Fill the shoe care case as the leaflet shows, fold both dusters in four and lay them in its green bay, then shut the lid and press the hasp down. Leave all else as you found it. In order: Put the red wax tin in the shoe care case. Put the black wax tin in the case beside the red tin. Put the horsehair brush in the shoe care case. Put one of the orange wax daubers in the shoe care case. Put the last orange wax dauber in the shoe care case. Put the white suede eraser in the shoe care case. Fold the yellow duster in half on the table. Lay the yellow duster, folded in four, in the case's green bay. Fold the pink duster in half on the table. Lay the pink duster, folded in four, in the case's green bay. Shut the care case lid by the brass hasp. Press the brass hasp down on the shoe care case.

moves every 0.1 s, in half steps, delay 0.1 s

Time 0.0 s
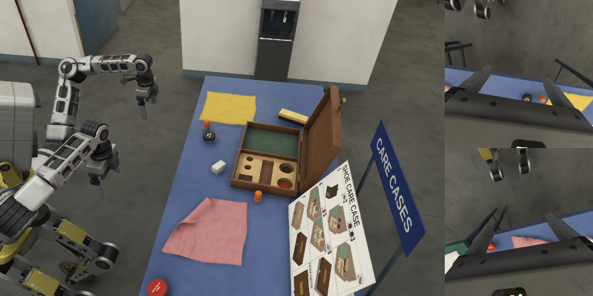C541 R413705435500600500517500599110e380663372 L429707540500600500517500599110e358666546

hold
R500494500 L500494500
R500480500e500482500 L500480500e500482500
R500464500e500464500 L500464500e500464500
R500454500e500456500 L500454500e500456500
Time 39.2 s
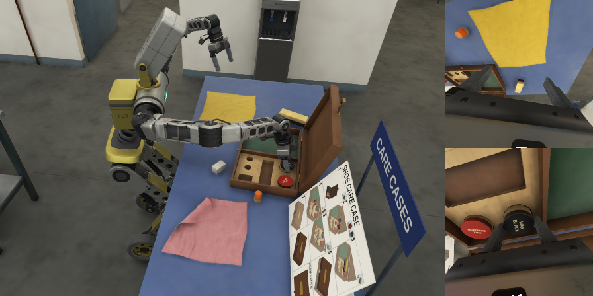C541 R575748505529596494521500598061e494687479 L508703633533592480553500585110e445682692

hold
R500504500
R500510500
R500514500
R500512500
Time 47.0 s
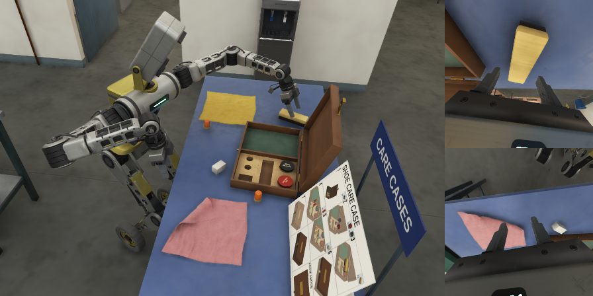C541 R455720465519598500500500600050e377681445 L597745595540589477550500587076e516696650

L498536500
L500520498
hold
hold
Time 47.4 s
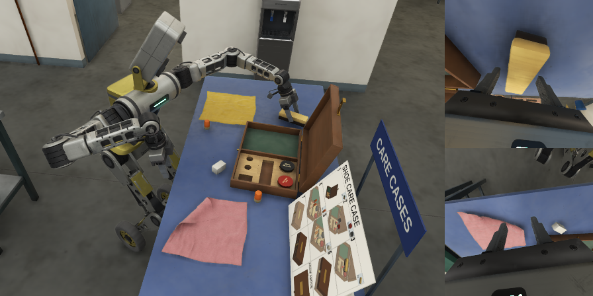C541 R455720465519598500500500600050e377681445 L597751596540589477550500587076e516698650

L500500500500502500460
L500500500500502500460
L500500500500500500460
L500500500500500500460
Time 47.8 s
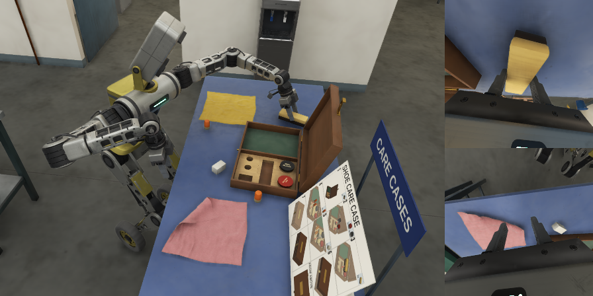C541 R455720465519598500500500600050e377681445 L597751595540589476551500586047e516698650

L500498500500500500490
L500498500500500500490
L500500500500500500490
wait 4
L500482500
L500462500
L500438500
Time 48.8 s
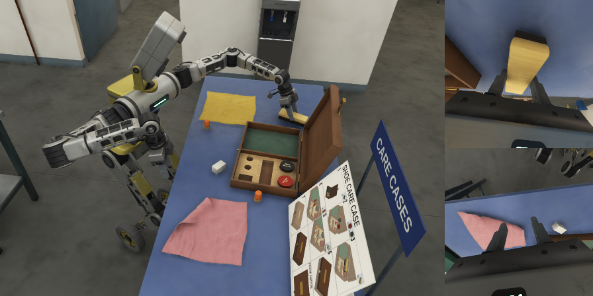C541 R455720465519598500500500600050e377681445 L597750596540589476551500586047e516698650

L500424500500504500500
L500428498500520500500
L497448496500536500500e501480494
L497474494500546500500e505490491
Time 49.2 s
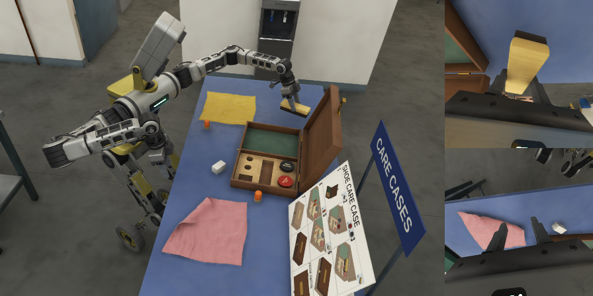C541 R455720465519598500500500600050e377681445 L597735595538589474556500583047e516695649

L495490493500550500500e506496489
L489500481502552500500
L481500464500552498500
L468500436500548500500
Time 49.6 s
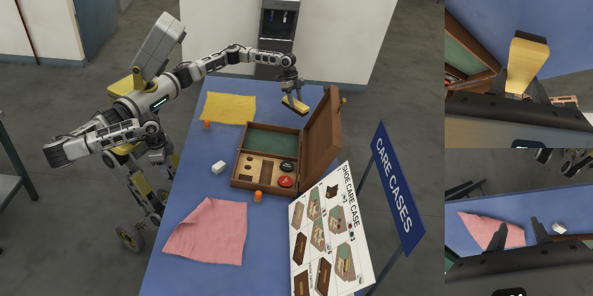C541 R455720465519598500500500600050e377681445 L596732593526589462582500557047e518693647

L458500411500542500500
L452500394500532500500
L451500390500524500500e517488463
L451500390500522500500e520484455
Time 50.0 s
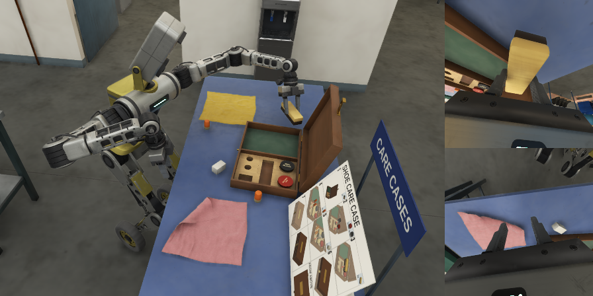C541 R455720465519598500500500600050e377681445 L587732575513589456596500528047e522693641

L451498390500522500500e519490451
L449500390500522500500e520492444
L451498390500522500500e519486435
L451498390500522500500
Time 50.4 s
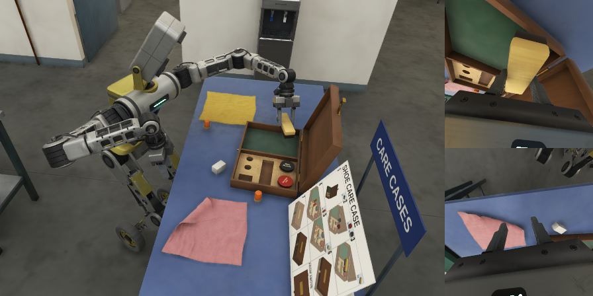C541 R455719465519598500500500600050e377681445 L576732550505589454599500511047e526690629

L451500390498522500500
L451500392498522500500
L451498392500522500500e503490415
L451500392500522500500
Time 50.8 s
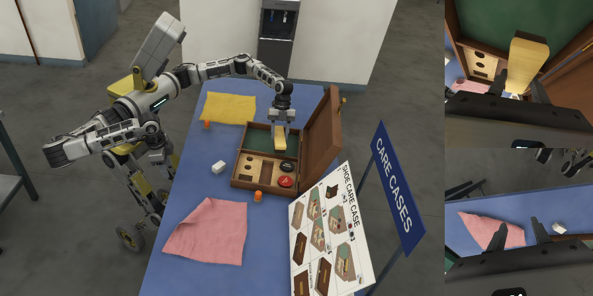C541 R455720465519598500500500600050e377681445 L565732526497589454600500494047e529689613

L454502396500520498500
L463518415500514500500
L472530435498506500500
L481534456498502500500
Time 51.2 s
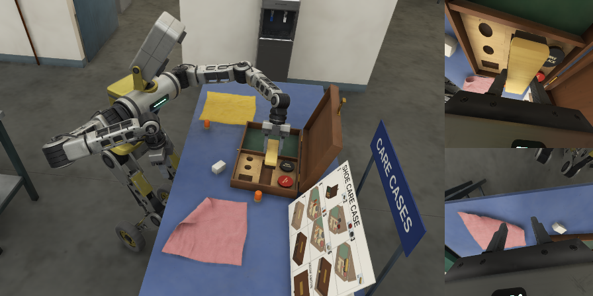C541 R455720465519598500500500600050e377681445 L555734504490589456598500479047e528689593

L488528472
L494516487
hold
hold
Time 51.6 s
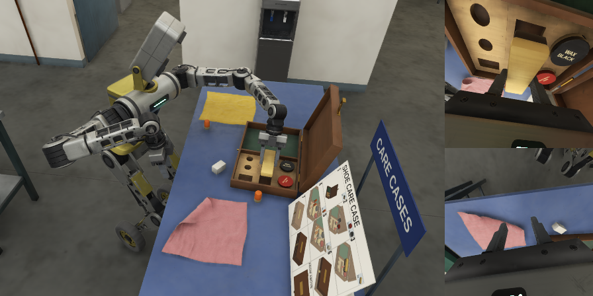C541 R455720465519598500500500600050e377681445 L552740497490589455598500479047e527693587

hold
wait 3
L500510500e500496498
L500520502500502498500
L498524502
